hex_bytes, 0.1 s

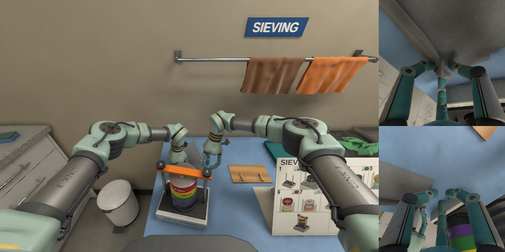R 93 556 432, -15 97 -20, 1 -20 -98, 18, tips 0 -17 147, 15 9 146, -15 9 146. L -67 619 445, -7 99 -10, 100 7 7, 29, tips 0 23 147, 20 -11 147, -20 -11 147. Base. Head 0 36. Camera 1441, 0 59 81, 100 0 0

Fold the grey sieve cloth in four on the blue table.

800800800800800800DEA800800800800800800800800800800800800800800800DB7800800800800800800800800800800800800800800
